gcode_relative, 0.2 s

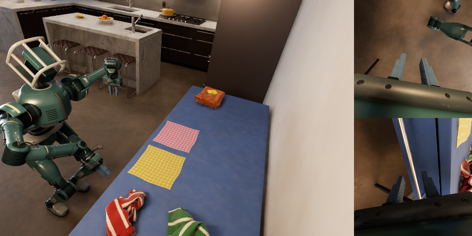R 539 -146 793, 78 -1 -63, 63 -1 78, 37. L 330 259 1051, -1 0 -100, -98 -18 0, 31. Base. Camera 1104 -767 1761, -24 78 -57, 93 36 10

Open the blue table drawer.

T1 G91 G1 X17.6 Y4.1 Z-12.6 A-0.1 B2.0 C0.0 S37.2
